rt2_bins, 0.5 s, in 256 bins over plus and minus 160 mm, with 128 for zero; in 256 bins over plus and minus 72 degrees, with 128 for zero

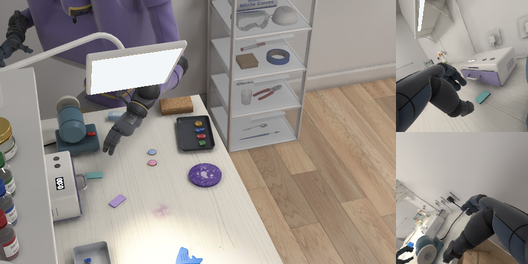R 369 -113 154, 36 92 -14, 90 -38 -19, 83, tips 17 -11 104, 26 92 107, 7 92 107. L 532 396 83, 43 -23 -87, -88 -29 -36, 37, tips 17 -14 106, 26 -66 106, 7 -66 106. Camera 1583 1280 1208, -68 -38 -62, -49 87 0

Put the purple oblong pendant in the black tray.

0 128 128 128 128 128 128 0 128 128 128 128 128 128 128 128 128 158 148 125 128 137 163 141 128 128 128 128 128 128 128 128 128
